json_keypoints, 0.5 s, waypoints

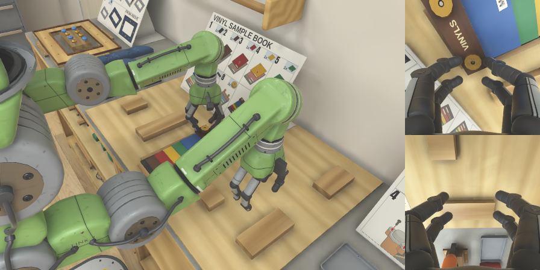R 493 -231 884, 0 0 -100, 100 2 0, 71, tips 18 -43 147, 18 43 147, -18 43 146, -18 -43 146. L 572 80 839, -1 0 -100, -88 47 0, 32, tips 18 24 146, 18 -24 146, -18 -24 147, -18 24 146. Base. Camera 120 -510 1447, 45 60 -66, 81 -59 2
{"right": {"points": [492.4, -230.5, 1003.7, 447.4, -231.7, 883.6, 538.0, -230.2, 883.8], "thumb": [18.4, -43.4, 146.8], "index": [18.4, 43.2, 146.8], "middle": [-18.4, 42.7, 146.5], "ring": [-18.4, -42.8, 146.4]}, "left": {"points": [572.9, 80.4, 959.3, 549.4, 92.3, 839.4, 594.9, 67.8, 839.2], "thumb": [18.4, 24.0, 146.1], "index": [18.4, -23.7, 146.3], "middle": [-18.4, -23.8, 146.8], "ring": [-18.4, 23.7, 146.1]}, "base": [0.0, 0.0, 0.000]}

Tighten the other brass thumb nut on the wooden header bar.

{"right": {"points": [492.2, -230.7, 1003.7, 447.2, -231.9, 883.6, 538.0, -230.5, 883.9], "thumb": [18.4, -43.5, 146.9], "index": [18.4, 43.7, 147.1], "middle": [-18.4, 42.8, 146.4], "ring": [-18.4, -42.9, 146.3]}, "left": {"points": [553.0, 78.5, 959.7, 533.3, 61.1, 839.8, 572.8, 94.7, 839.6], "thumb": [18.4, 23.8, 146.0], "index": [18.4, -23.5, 146.3], "middle": [-18.4, -22.9, 146.3], "ring": [-18.4, 24.0, 146.2]}}
